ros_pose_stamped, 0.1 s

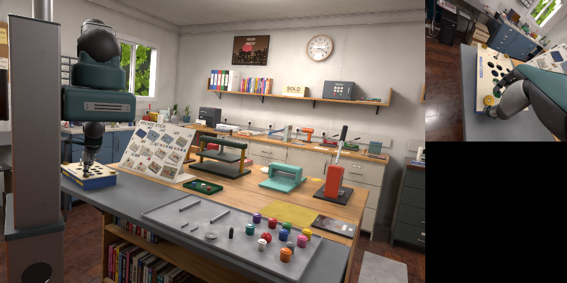R 109 388 88, -11 7 -99, 33 94 3, 24, tips 15 20 124, 16 74 125, 6 44 74. Base. Camera -138 -836 452, 58 80 -16, 82 -57 9
pose: {position: {x: 0.1092, y: 0.3884, z: 0.0884}, orientation: {x: -0.165, y: -0.984, z: -0.024, w: 0.058}}
gripper: {position: 0.0235}
thumb: {thumb_x: 0.0145, thumb_y: 0.0202, thumb_z: 0.1244}
index: {index_x: 0.0155, index_y: 0.0737, index_z: 0.1253}
middle: {middle_x: 0.0062, middle_y: 0.0437, middle_z: 0.0741}
base: {forward: 0.0000, left: 0.0000, turn_left: 0.000}

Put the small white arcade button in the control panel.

pose: {position: {x: 0.1191, y: 0.3866, z: 0.1097}, orientation: {x: -0.178, y: -0.982, z: -0.025, w: 0.057}}
gripper: {position: 0.0236}
thumb: {thumb_x: 0.0143, thumb_y: 0.0197, thumb_z: 0.1245}
index: {index_x: 0.0155, index_y: 0.0742, index_z: 0.1253}
middle: {middle_x: 0.0061, middle_y: 0.0437, middle_z: 0.0743}
